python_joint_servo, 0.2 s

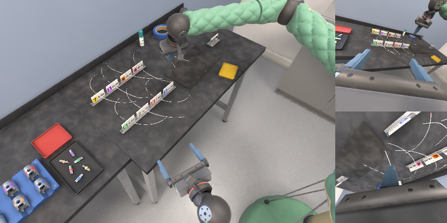R joints 91 70 -87 102 74 -93 85, 776 -567 154, 18 -24 -95, 81 58 0, 0. L joints 60 38 -70 127 23 -37 -129, 690 -96 156, 56 -80 -21, -81 -59 7, 110. Torso joints 563. Camera 675 193 826, 9 -56 -82, -99 -14 -1
right.servo_j([1.594, 1.230, -1.510, 1.777, 1.283, -1.618, 1.478])
right.gripper.move(0.000)
left.servo_j([1.044, 0.670, -1.224, 2.212, 0.405, -0.649, -2.243])
left.gripper.move(0.110)
torso.move(0.563)

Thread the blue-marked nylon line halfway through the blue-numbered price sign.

right.servo_j([1.551, 1.189, -1.536, 1.747, 1.256, -1.532, 1.422])
left.servo_j([1.046, 0.670, -1.224, 2.212, 0.407, -0.650, -2.243])
